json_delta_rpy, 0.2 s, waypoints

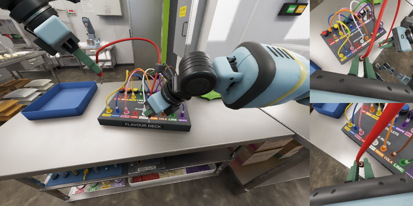R 492 19 1032, 32 50 -80, 75 -65 -11, 14. L 518 174 1181, 30 -40 -87, -81 -59 -1, 14. Base. Head 0 37. Camera 215 0 1282, 80 0 -60, 0 -100 0

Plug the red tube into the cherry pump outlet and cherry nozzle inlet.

{"right": {"position": {"x": 14.3, "y": 13.5, "z": 7.0}, "rotation": {"roll": -0.2, "pitch": -0.2, "yaw": -0.7}, "grip": 0.00}, "left": {"position": {"x": 23.5, "y": 29.1, "z": -37.2}, "rotation": {"roll": -1.5, "pitch": -1.0, "yaw": 3.0}, "grip": 0.00}, "head": {"pan": -0.2, "tilt": 0.0}}
